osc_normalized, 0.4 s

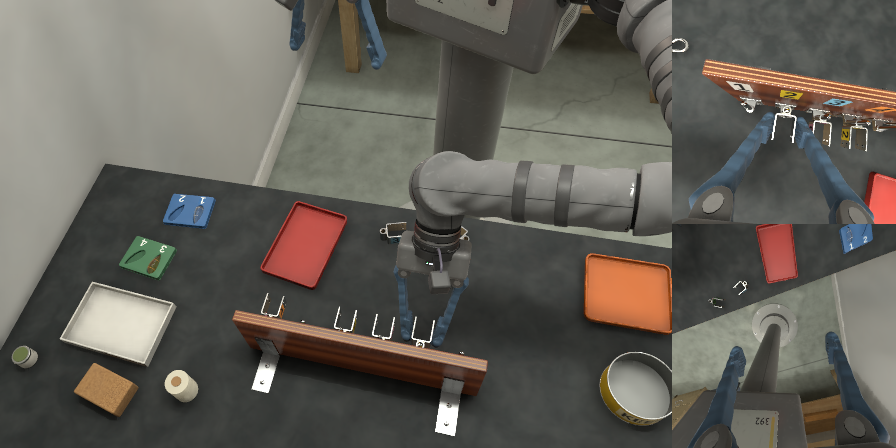R 327 -94 1162, 0 0 -100, 21 -98 0, 124. L 568 216 925, 46 18 -87, 37 -93 0, 29. Camera 857 361 1762, -38 -38 -85, -58 81 -10

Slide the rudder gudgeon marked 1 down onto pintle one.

[0.000, 0.000, 0.000, 0.000, 0.000, 0.000, -1.00, -0.026, 0.074, 0.176, 0.000, 0.000, 0.000, 1.00]
